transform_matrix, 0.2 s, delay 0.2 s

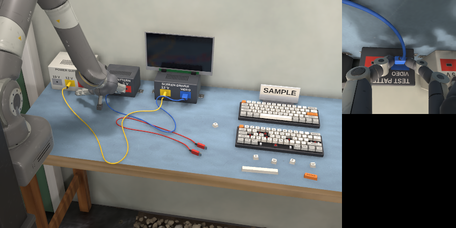R 664 -61 865, 73 8 -68, -8 100 2, 20, tips 0 -22 177, 30 126 155, 0 22 176, -30 126 156. Camera -733 -652 1822, 79 20 -58, 24 -97 0
matrix: -0.682 -0.083 0.726 0.664 -0.041 0.996 0.075 -0.061 -0.730 0.021 -0.683 0.865; gripper: 0.020; thumb: 0.000 -0.022 0.177; index: 0.030 0.126 0.155; middle: 0.000 0.022 0.176; ring: -0.030 0.126 0.156

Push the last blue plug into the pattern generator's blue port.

matrix: -0.680 -0.084 0.728 0.667 -0.042 0.996 0.076 -0.062 -0.732 0.021 -0.681 0.865; gripper: 0.022; thumb: 0.000 -0.019 0.175; middle: 0.000 0.025 0.176
